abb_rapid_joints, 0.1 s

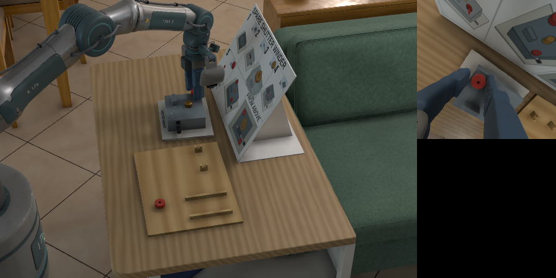R joints -37 64 49 0 67 -162, 624 452 66, 0 -1 -100, 33 -95 1, 34. Torso joints 244. Base. Camera 442 -1268 1239, 10 78 -61, 99 -13 -2
MoveAbsJ [-37.4,64.5,48.7,-0.3,67.0,-161.6], vmax, fine, tool0;
g_MoveTo 33.6;
Set_torso [243.8];
Set_base [0.0,0.0,0.0];

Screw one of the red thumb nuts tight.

MoveAbsJ [-37.5,64.7,48.4,-0.3,67.2,-160.8], vmax, fine, tool0;
g_MoveTo 0.0;
